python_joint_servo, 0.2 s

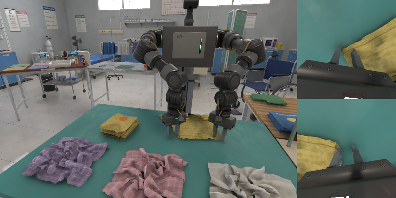R joints 85 6 -119 65 -61 8 125, 591 -118 795, 0 0 -100, 45 -89 0, 32. L joints 85 4 -120 63 -61 9 107, 595 108 795, 0 0 -100, -71 -71 0, 32. Torso joints 746. Base. Camera 1311 -198 1277, -93 -6 -37, -6 100 0
right.servo_j([1.492, 0.100, -2.081, 1.134, -1.066, 0.137, 2.189])
right.gripper.move(0.032)
left.servo_j([1.491, 0.070, -2.088, 1.097, -1.063, 0.154, 1.874])
left.gripper.move(0.032)
torso.move(0.746)
base.move(0.000, 0.000, 0.000)

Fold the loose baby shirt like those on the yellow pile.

right.servo_j([1.488, 0.095, -2.084, 1.125, -1.065, 0.137, 2.187])
left.servo_j([1.482, 0.065, -2.092, 1.081, -1.059, 0.156, 1.867])
left.gripper.move(0.027)
